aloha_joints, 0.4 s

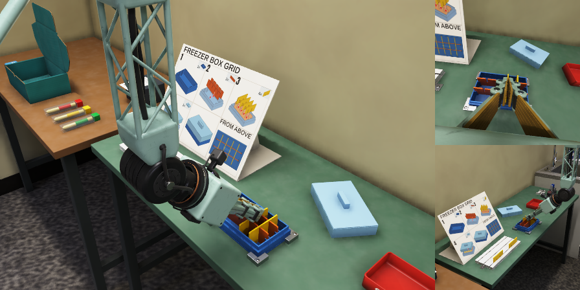R joints -23 49 131 24 -46 0, 795 224 66, 73 0 -69, 0 -100 0, 2. Torso joints 147. Base. Camera 295 -253 688, 54 65 -54, 77 -64 0
[-0.408, 0.852, 2.283, 0.413, -0.806, -0.003, 0.01, 0.147, 0.000, 0.000, 0.000]

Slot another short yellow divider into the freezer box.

[-0.408, 0.856, 2.283, 0.410, -0.810, 0.000, 0.08, 0.147, 0.000, 0.000, 0.000]
